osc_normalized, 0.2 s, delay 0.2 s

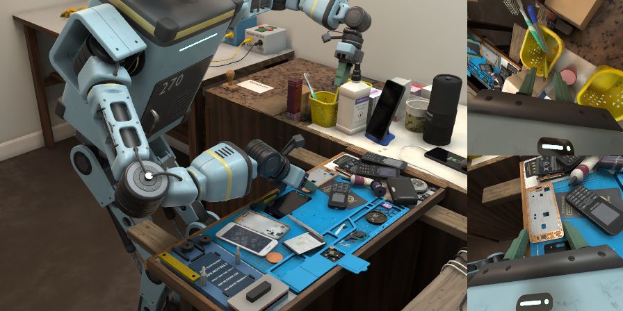R 460 27 782, 19 74 -64, 97 -26 0, 69. L 388 467 900, -3 -46 -89, 5 89 -46, 34. Base. Camera 945 -1145 1535, -45 76 -47, 86 51 0

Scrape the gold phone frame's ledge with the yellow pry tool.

[-0.003, 0.003, -0.004, 0.005, -0.001, 0.002, -0.03, 0.002, -0.003, -0.006, 0.000, 0.000, 0.000, 0.38, 0.000, 0.000, 0.000]
